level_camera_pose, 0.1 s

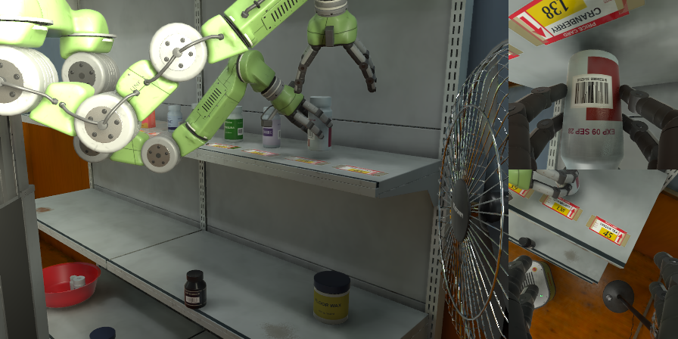R 165 34 965, 15 89 44, 96 -3 -27, 126, tips 18 -74 147, 18 74 147, -18 74 147, -18 -74 147. L 168 161 1225, 75 63 23, -29 0 96, 51, tips 18 33 147, 18 -34 147, -18 -35 146, -18 34 147. Camera 688, 0 22 98, 100 0 0
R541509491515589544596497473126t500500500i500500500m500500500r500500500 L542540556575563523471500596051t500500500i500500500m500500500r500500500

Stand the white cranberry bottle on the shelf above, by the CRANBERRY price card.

L549542563575562523471500596037t500493499i500510498m500511498r500490498
